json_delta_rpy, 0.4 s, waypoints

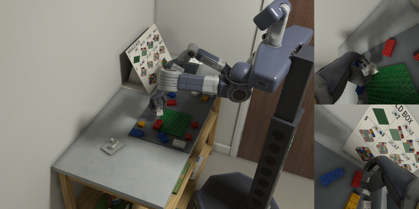R 612 -109 79, 0 0 -100, 98 18 0, 39, tips 15 19 125, 24 74 126, 7 74 125, -10 40 66, -21 39 60. L 487 200 82, -30 13 -95, -81 -55 18, 26, tips 14 -27 124, 23 -68 125, 6 -68 125, -10 -42 56, -22 -41 51. Base. Camera -300 1441 1269, 43 -66 -62, -83 -56 3

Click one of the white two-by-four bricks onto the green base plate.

{"right": {"position": {"x": -0.5, "y": 0.7, "z": -4.8}, "rotation": {"roll": 0.0, "pitch": 0.1, "yaw": -17.3}, "thumb": {"thumb_x": 0.2, "thumb_y": 0.7, "thumb_z": 0.0}, "index": {"index_x": 0.0, "index_y": -0.1, "index_z": 0.0}, "middle": {"middle_x": 0.0, "middle_y": 0.1, "middle_z": 0.0}, "ring": {"ring_x": -0.1, "ring_y": -0.7, "ring_z": -0.2}, "little": {"little_x": 0.6, "little_y": -0.4, "little_z": -0.4}}, "left": {"position": {"x": -6.7, "y": -7.8, "z": -4.5}, "rotation": {"roll": -5.6, "pitch": -10.3, "yaw": -12.8}, "grip": 0.11, "thumb": {"thumb_x": 2.5, "thumb_y": -28.4, "thumb_z": -10.0}, "index": {"index_x": -1.4, "index_y": 13.9, "index_z": -3.8}, "middle": {"middle_x": -0.5, "middle_y": 15.1, "middle_z": -6.0}, "ring": {"ring_x": -0.1, "ring_y": -0.2, "ring_z": -0.3}, "little": {"little_x": 0.5, "little_y": 0.4, "little_z": 0.4}}, "base": {"forward": -0.2, "left": -0.3, "turn_left": -0.1}}
